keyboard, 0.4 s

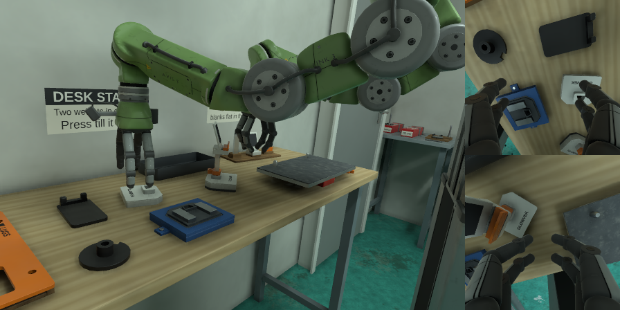R 79 189 895, -1 100 0, 87 1 49, 28, tips 18 -22 146, 18 22 147, -18 22 147, -18 -22 147. L -197 208 640, 0 100 -1, -46 1 89, 118, tips 18 67 146, 18 -66 147, -18 -66 147, -18 66 147. Base. Camera 318, 2 24 97, 100 -7 0

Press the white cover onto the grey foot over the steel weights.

R> d3 r12 w93 e17 x1 L> a14 f23 w86 x1
